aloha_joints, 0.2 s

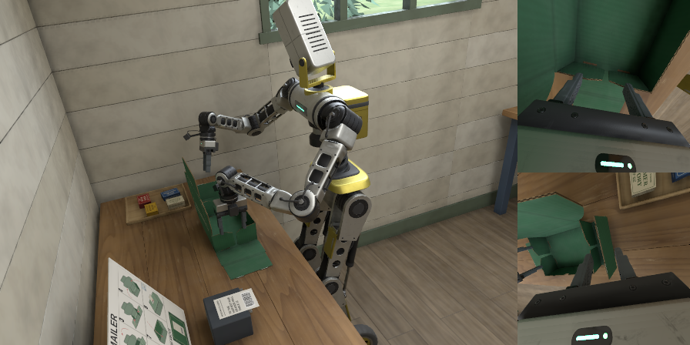R joints 36 39 -28 106 60 -96 33, 472 -202 181, 22 29 -93, 10 -96 -27, 39. L joints 42 27 -52 96 48 -101 -35, 444 135 88, 4 -1 -100, -99 -10 -4, 74. Torso joints 464. Base. Camera 585 1304 892, -19 -87 -45, -96 27 -10
[0.740, 0.473, -0.905, 1.677, 0.837, -1.761, -0.606, 0.67, 0.630, 0.676, -0.480, 1.847, 1.049, -1.683, 0.581, 0.36, 0.464, 0.000, 0.000, 0.000]

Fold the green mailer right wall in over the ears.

[0.721, 0.473, -0.922, 1.662, 0.824, -1.740, -0.611, 0.69, 0.558, 0.702, -0.436, 1.742, 1.092, -1.573, 0.453, 0.36, 0.463, 0.000, 0.000, 0.000]
